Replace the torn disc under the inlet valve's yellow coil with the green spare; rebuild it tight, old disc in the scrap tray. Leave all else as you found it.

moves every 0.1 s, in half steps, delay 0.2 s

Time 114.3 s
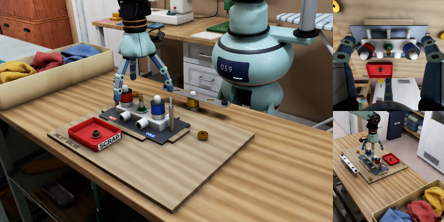C528 R481577432500600500535500406136t500424647i566538647m434538647e528472492

R532492518t500506500i490494500m510495500
R538498523t500506500i490494500m510494500
R543504527t500506500i489494500m511494500
R545506527t500507500i490494500m510494500
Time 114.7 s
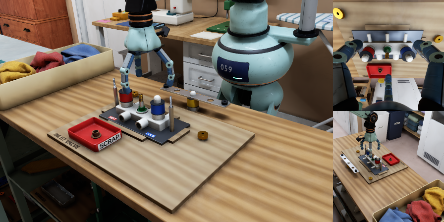C528 R486575436500600500535500406111t500434647i554531647m446531647e532467495

R547508529t500508500i490494500m510494500
R547510529t500508500i490494497m510494497
R545512527t500508500i490494494m510494494
R545512527t500509500i490494490m510494490
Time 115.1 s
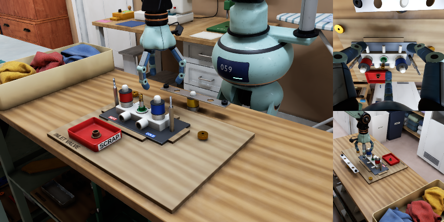C528 R496577442500600500535500406087t500443647i542524647m458524647e537461499

R545512527501500499500t500509500i489494489m511494489
R545512527t500512495i490494492m510494492
R544516529t500512490i490495495m510495495
R543520527t500512488i492495498m508495498
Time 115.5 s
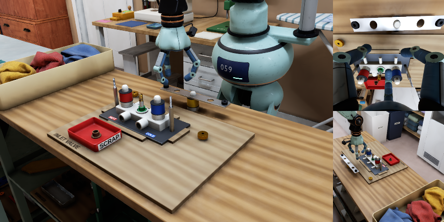C528 R506580448500600500535500406059t500454647i529517635m471517636e541457501

R538522523t500512490i495497499m505497499
R534526519t500509495i496497500m504497500
R523526513t500507498i497498500m503498500
R513526509t500505499
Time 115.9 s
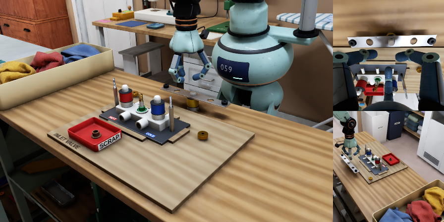C528 R514583453500600501535501406037t500468635i520512632m480512632e543455502

R509522505t500505500
R504516504t500506500
R500508500t500503500i498499499m502499499
Rt500502500i499500500m501500500
